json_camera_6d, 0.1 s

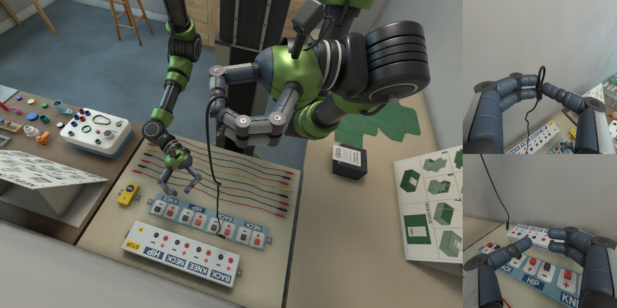R -158 127 665, 15 93 -35, -99 11 -11, 22, tips 0 -20 129, 12 19 131, -12 19 131. L -18 -37 236, -78 55 -28, -62 -68 39, 3, tips 0 10 129, 12 -10 130, -12 -11 131. Base. Camera 810, 6 -52 -85
{"right": {"position": [-0.158, 0.127, 0.665], "rotation": [0.065, -0.362, -0.930, -0.987, 0.115, -0.113], "gripper": 0.022, "thumb": [0.000, -0.020, 0.129], "index": [0.012, 0.019, 0.131], "middle": [-0.012, 0.019, 0.131]}, "left": {"position": [-0.018, -0.037, 0.236], "rotation": [-0.025, -0.483, -0.875, -0.622, -0.678, 0.392], "gripper": 0.003, "thumb": [0.000, 0.010, 0.129], "index": [0.012, -0.010, 0.130], "middle": [-0.012, -0.011, 0.131]}, "base": [0.000, 0.000, 0.000]}

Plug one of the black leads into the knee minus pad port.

{"right": {"position": [-0.156, 0.130, 0.671], "rotation": [0.070, -0.389, -0.919, -0.988, 0.099, -0.118], "gripper": 0.022, "thumb": [0.000, -0.020, 0.130], "index": [0.012, 0.019, 0.131], "middle": [-0.012, 0.019, 0.131]}, "left": {"position": [-0.021, -0.052, 0.215], "rotation": [-0.011, -0.476, -0.880, -0.621, -0.686, 0.379], "gripper": 0.000, "thumb": [0.000, 0.003, 0.124], "index": [0.012, -0.004, 0.127], "middle": [-0.012, -0.004, 0.127]}, "base": [0.000, 0.000, 0.000]}
